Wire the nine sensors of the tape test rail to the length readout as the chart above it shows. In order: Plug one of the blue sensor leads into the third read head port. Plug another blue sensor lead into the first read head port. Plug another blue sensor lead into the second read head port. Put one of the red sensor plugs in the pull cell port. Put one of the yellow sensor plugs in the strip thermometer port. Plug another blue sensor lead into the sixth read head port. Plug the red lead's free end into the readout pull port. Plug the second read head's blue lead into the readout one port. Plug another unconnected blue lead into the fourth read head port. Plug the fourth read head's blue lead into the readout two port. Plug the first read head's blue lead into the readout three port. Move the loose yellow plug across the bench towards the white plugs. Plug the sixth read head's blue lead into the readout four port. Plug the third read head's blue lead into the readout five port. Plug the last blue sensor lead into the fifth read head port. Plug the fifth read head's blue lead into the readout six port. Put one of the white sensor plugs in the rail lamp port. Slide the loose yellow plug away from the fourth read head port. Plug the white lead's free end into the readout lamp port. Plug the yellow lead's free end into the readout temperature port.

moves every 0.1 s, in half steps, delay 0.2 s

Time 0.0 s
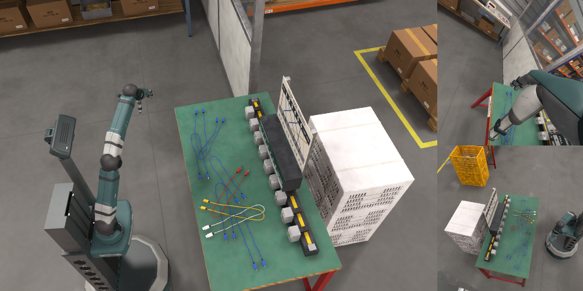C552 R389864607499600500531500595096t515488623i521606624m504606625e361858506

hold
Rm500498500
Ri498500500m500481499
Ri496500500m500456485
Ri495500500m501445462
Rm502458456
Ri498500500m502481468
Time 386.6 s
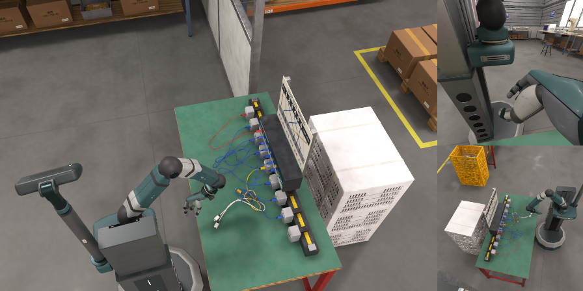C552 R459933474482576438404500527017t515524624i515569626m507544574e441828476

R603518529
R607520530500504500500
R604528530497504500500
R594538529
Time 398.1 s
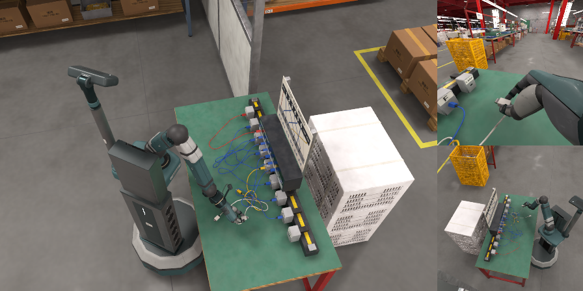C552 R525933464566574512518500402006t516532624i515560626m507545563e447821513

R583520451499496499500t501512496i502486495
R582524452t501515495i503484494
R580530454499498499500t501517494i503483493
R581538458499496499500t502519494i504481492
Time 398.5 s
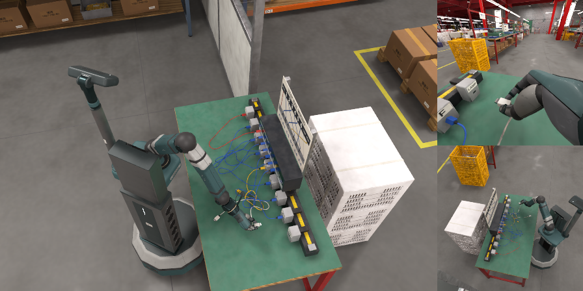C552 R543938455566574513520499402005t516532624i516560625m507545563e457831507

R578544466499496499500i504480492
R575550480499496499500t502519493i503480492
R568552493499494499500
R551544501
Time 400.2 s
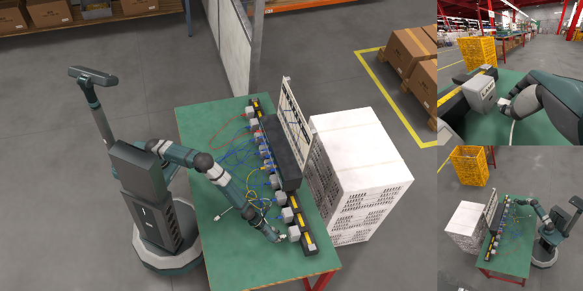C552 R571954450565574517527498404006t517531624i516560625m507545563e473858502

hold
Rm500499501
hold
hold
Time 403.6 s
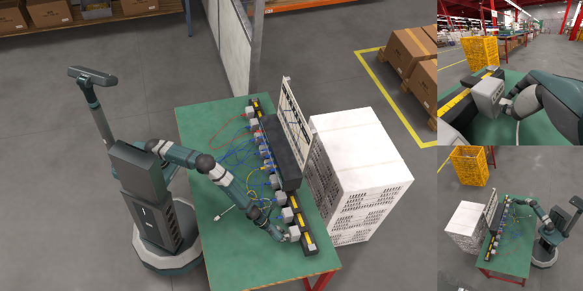C552 R576954451565574518529498404005t515533624i516560625m506545563e475861503

Rt500496500i500504500
R501502501t500493500i500508500m500500502
R497500500500500500500t500493500i500508500m500498506
R487488495500502500500t500496500i499505500m500499504
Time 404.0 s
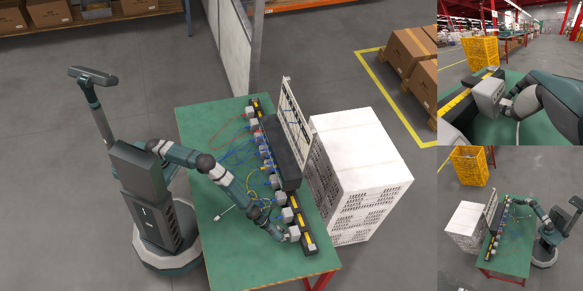C552 R577954451565574518529498404014t515527624i516566626m506545564e475861503

R473472492m500499507
R463454491500504500500m500500503
R456442492500504500500i500499500
R459444492500504500500m500500502
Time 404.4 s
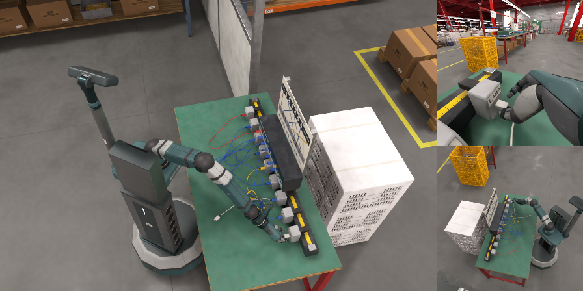C552 R571947449565574517527498404017t515524624i515570626m506543571e472855503

R466454494500504500500
R477470497m500500502
R486480497501502501500m500500502
R493488498m500500502
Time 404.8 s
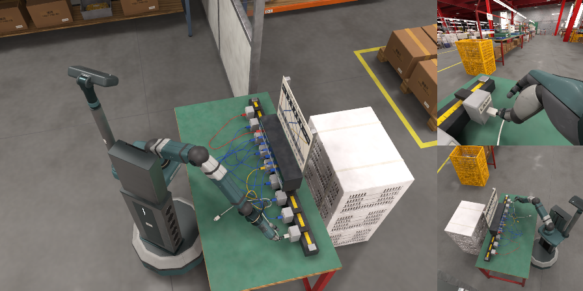C552 R564939448566574515525498403017t515524624i515569626m506543572e466845504

R496494498
hold
hold
hold
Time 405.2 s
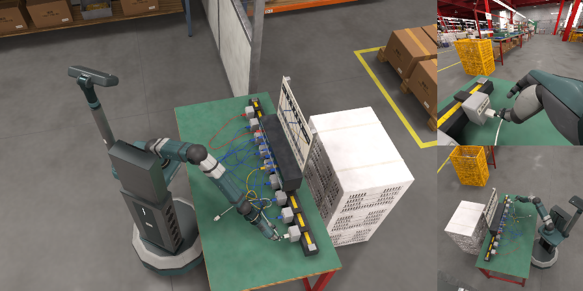C552 R564938447565574515524498403017t515524624i515569626m507543574e465843504

R490488518491490508500
R479476536481478518500
R469468557470466526500
R465474570464458532500
R463480577461452535500
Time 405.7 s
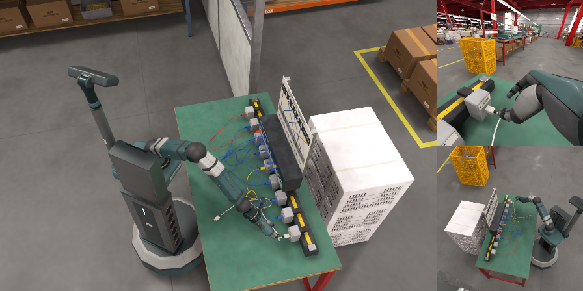C552 R560935452558580514534492406017t515524624i515569626m507543574e462836508

R463488580461450535500
R462492581461450535500
R463494580463448533500
R463496580463448533500
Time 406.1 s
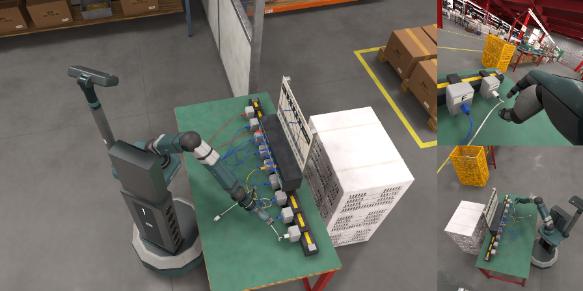C552 R550932467534594504567479429017t515524624i515569626m506543574e457826516

R462496581463446530500
R462496581463446528500
R463498580463446528500
R462498578463444528500
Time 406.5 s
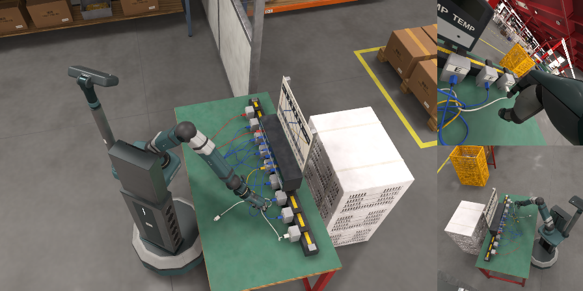C552 R541931482515598485592481465017t515524624i515569626m506543574e451819524

R460498577464444526500
R466496569470452521500
R472496555476460515500
R482498539483470511500
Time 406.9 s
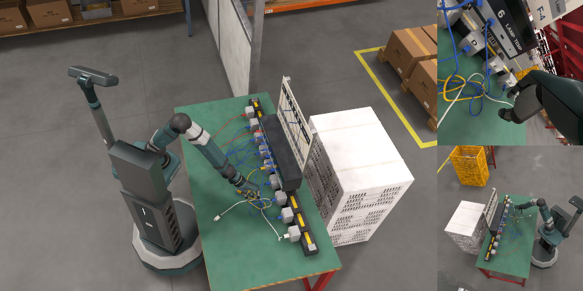C552 R531930498509592461599495511017t515524624i515569626m506543574e446814531

R490498527489482508500
R493498515494490506500
hold
R498500504500498500500
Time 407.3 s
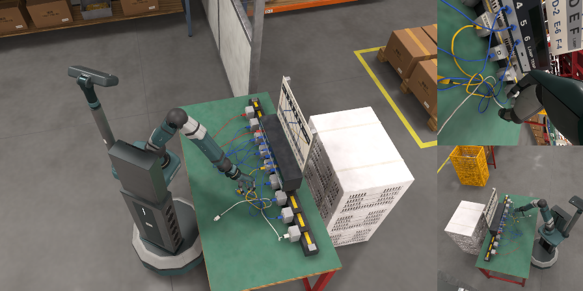C552 R528929503510588453596503526017t515524624i515569626m507543574e443812534

hold
hold
R500500500500500500500
B500500501
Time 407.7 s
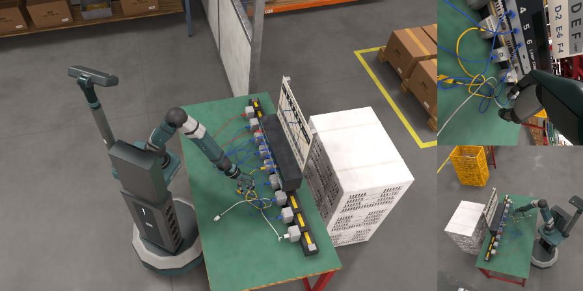C552 R528929504511588453596503528017t515524624i515569626m506543574e443812534

B496500507
B488500519
R500500500 B479499533
B471499546
B464498556
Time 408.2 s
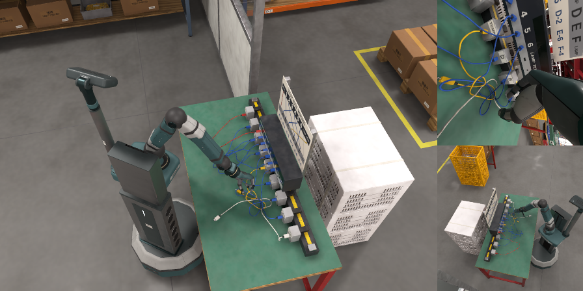C552 R527929507513588453594503533017t515524624i515569626m507543574e441812532

R500500500 B459498565
B454497572
B452497576
R500500500 B451497577
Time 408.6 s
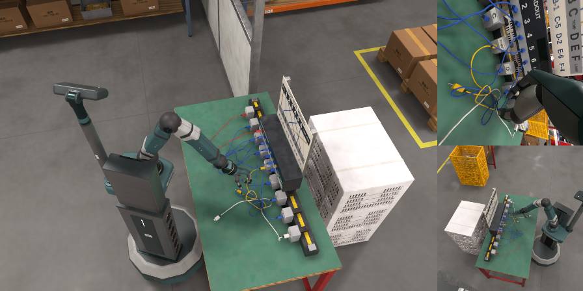C552 R524929515521588457587503549017t515524624i515569626m507543574e434812524

B452497576
B455497572
B460497565
B465498556
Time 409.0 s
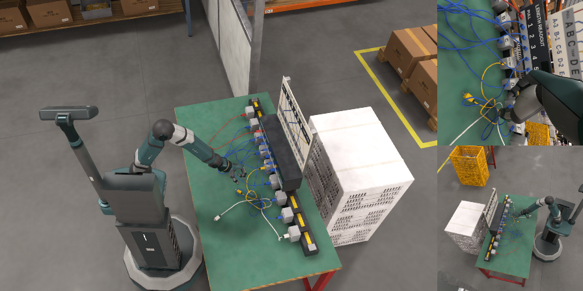C552 R517929525531588463572503569017t515524624i515569626m507543574e428812514

B471498544
B480499530
B489499517
R500500500
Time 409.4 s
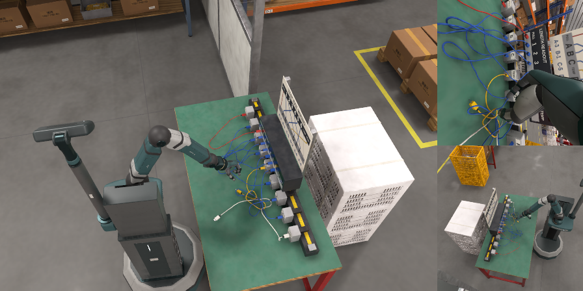C552 R513929529535588467564503577017t515524624i515569626m507543574e426812506

hold
hold
hold
R496520501501500499500 B500500500
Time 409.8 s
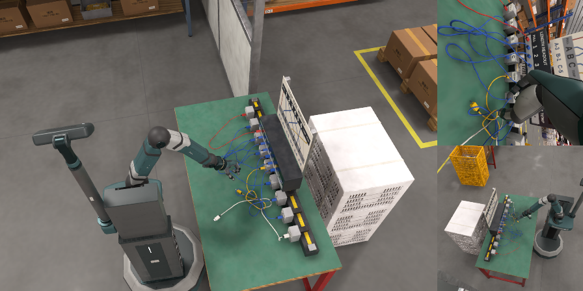C552 R513929529536588467563503577017t515524624i515569626m507543574e425812506

R490542504502498496500
R487564507500498494500
R486576508502498493500
R484574507503498494500
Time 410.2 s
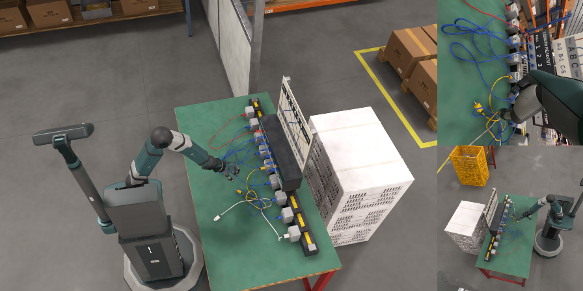C552 R511937530538587468563501578017t515524624i515569626m506543574e430815508

R487560507502498496500
R489542505500498497500
R493528504500498497500
R497516503
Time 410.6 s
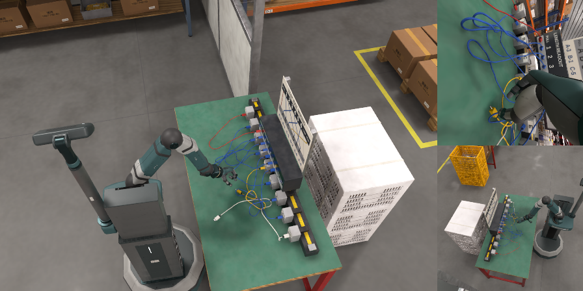C552 R508950531541586470562498579017t515524624i515569626m507543574e440822511

R499508501
hold
hold
hold
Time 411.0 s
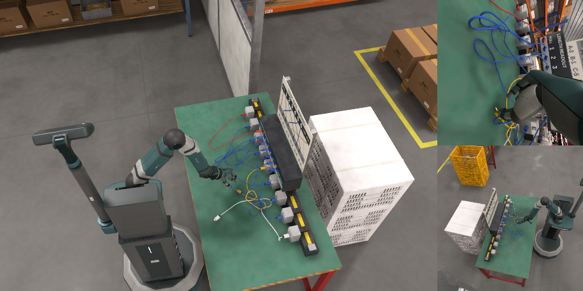C552 R508952531542586470561498579017t515524624i515569626m507543574e441823512

R507514496500502500500
R514528489500504500500
R520536486500504500500
R520536486500504500500
R514528489
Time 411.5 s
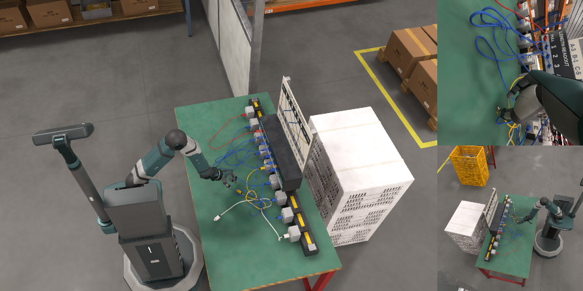C552 R511957530541586469563498578017t515524624i515569626m506543574e446827512

R510518493501502499500
R506510494
R504506496
R501504499500500500500
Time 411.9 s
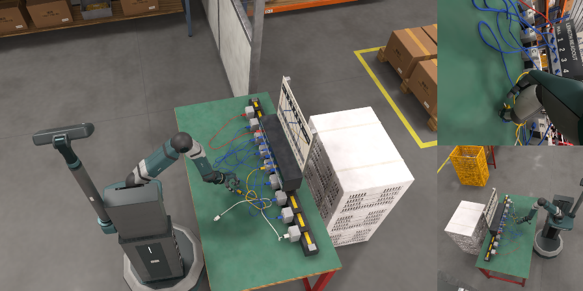C552 R513961528541586469564498577017t515524624i515569626m507543574e449831512

hold
R500504500t501500501
Rt502500501
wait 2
Rt502505500i500494500
Rt501505500
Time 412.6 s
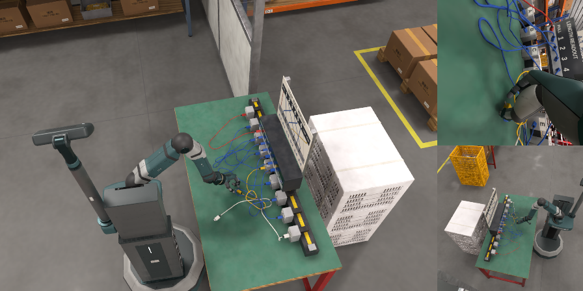C552 R513961527541586468564498576015t514526624i515569626m507543574e450831512

Rt501505500i500494500
Rt502505500i501494500
Rt502505500i501494500
Rt502506500i501493500
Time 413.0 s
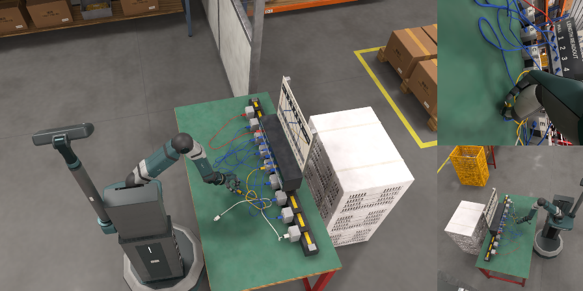C552 R513961527541586468564498576009t513529625i515563626m507543574e450831512

Rt501506500i501492500
Rt501505500i501492499
Rt501505500i501491499
Rt501505500
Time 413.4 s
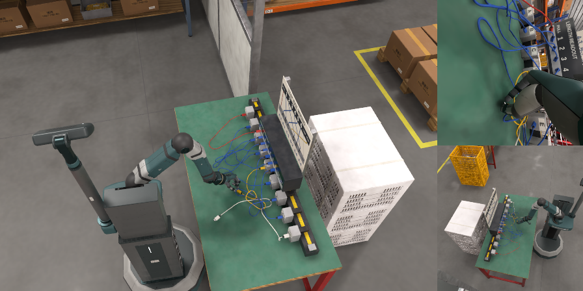C552 R513961528541585469564497576000t514536625i516558627m506543574e450831512

Rt501506500
Rt501502499
Rt501506497i501492497m500500499
Rt502509496i502488496m500500497
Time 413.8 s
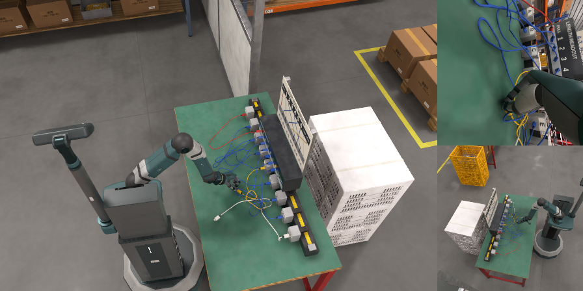C552 R513961528541585469564497576000t514539625i516554626m506543574e450831512

Rt502510496i503487495
Ri502488496m500500497
Rm500500497
Rt501505499i500493498m500500497
Rm500500497
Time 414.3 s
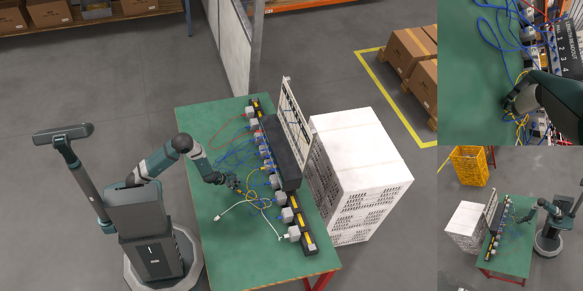C552 R513961528541586469564497576000t515542623i517549625m507543571e450831512

Rt502506498i501493497m500500497
Rt502510497i502491496m500500497
Rt503511497i502490496m500500497
Rt503511497m500501498
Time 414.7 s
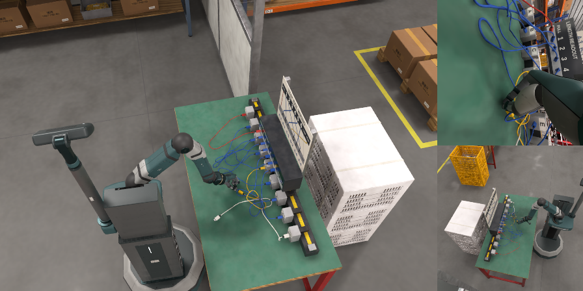C552 R513961528541586469564497576000t514540624i517550625m507543566e450831512

Rm500501498
hold
Rt502503499i500497499m500501498
Ri501498499m500500501
Rt502502498m500500503
Ri501498499m500499504
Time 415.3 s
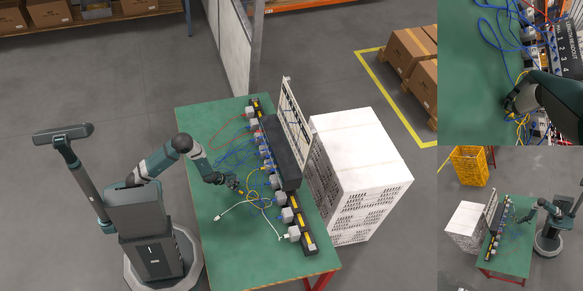C552 R513961528541586469564497576000t513540624i517550625m507545563e450831512

R499506501t501503499
R491506505499498501500m500500502
R481504510499496501500i500499500m500500501
R470504515499496501500t501503499m500500501
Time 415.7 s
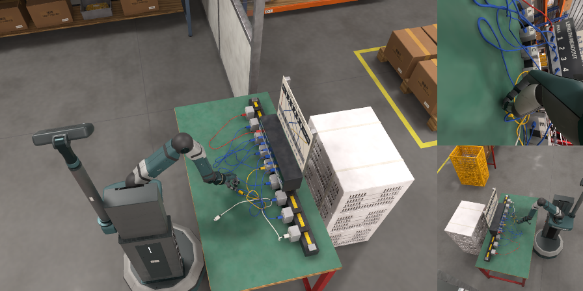C552 R513961528541585469564497577000t514539624i518550625m507544567e450831512

R463504519501494501500t501502499
R460504519500494500500
R460504516499494501500
R459504512499494501500
